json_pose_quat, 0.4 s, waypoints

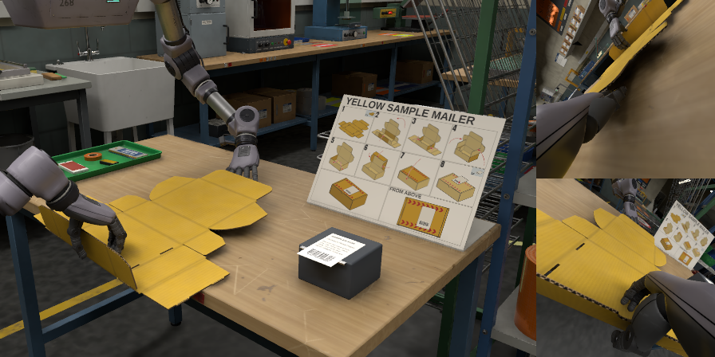R 336 -204 817, -2 -3 -100, 24 97 -3, 42, tips 15 19 124, 23 78 126, 5 75 125, -13 75 121, -34 75 109. L 281 296 781, 22 -2 -98, -49 86 -13, 29, tips 56 -104 74, 30 -143 97, 5 -153 102, -20 -145 97, -44 -122 86. Base. Camera 1286 -745 1342, -62 71 -33, 75 66 0
{"right": {"position": [0.336, -0.204, 0.817], "rotation": [0.007, -0.119, -0.993, 0.014], "gripper": 0.042, "thumb": [0.015, 0.019, 0.124], "index": [0.023, 0.078, 0.126], "middle": [0.005, 0.075, 0.125], "ring": [-0.013, 0.075, 0.121], "little": [-0.034, 0.075, 0.109]}, "left": {"position": [0.281, 0.296, 0.781], "rotation": [0.105, -0.259, 0.959, -0.039], "gripper": 0.029, "thumb": [0.056, -0.104, 0.074], "index": [0.030, -0.143, 0.097], "middle": [0.005, -0.153, 0.102], "ring": [-0.020, -0.145, 0.097], "little": [-0.044, -0.122, 0.086]}, "base": [0.000, 0.000, 0.000]}

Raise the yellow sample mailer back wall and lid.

{"right": {"position": [0.340, -0.149, 0.819], "rotation": [0.006, -0.121, -0.992, 0.026], "gripper": 0.041, "thumb": [0.015, 0.019, 0.125], "index": [0.023, 0.076, 0.126], "middle": [0.005, 0.076, 0.125]}, "left": {"position": [0.283, 0.310, 0.782], "rotation": [0.099, -0.259, 0.958, -0.070], "index": [0.031, -0.143, 0.097]}}
